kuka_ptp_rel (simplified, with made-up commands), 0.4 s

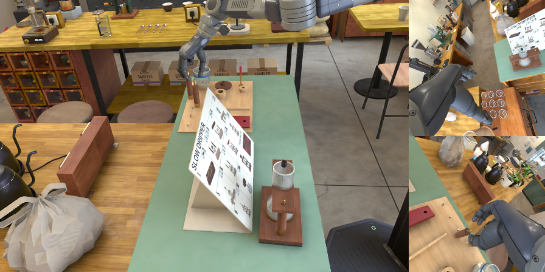R joints 3 81 93 51 -49 -68 -73, 644 -431 1063, 0 0 -100, 99 15 0, 30, tips 14 24 125, 24 69 126, 6 69 126, -10 40 66, -22 39 59. L joints 92 94 -42 110 98 -98 21, 361 369 1349, 0 0 -100, -100 0 0, 96, tips 15 12 123, 21 -106 124, 4 -106 125, -13 -107 122, -28 -104 102. Torso joints 736. Base. Camera 827 661 1613, -14 -79 -60, -97 24 -8

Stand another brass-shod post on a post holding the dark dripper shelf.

R: PTP_REL {A1 1.34, A2 -4.40, A3 0.75, A4 -3.42, A5 3.10, A6 3.88, A7 -1.19}
R: GRIP(16.8)
R: SET_thumb({thumb_x 0.8, thumb_y 7.0, thumb_z 0.0})
R: SET_index({index_x 0.0, index_y -6.7, index_z 0.0})
R: SET_middle({middle_x 0.0, middle_y -6.2, middle_z 0.1})
L: PTP_REL {A1 0.05, A2 -0.05, A3 0.02, A4 0.01, A5 0.01, A6 -0.01, A7 -0.05}
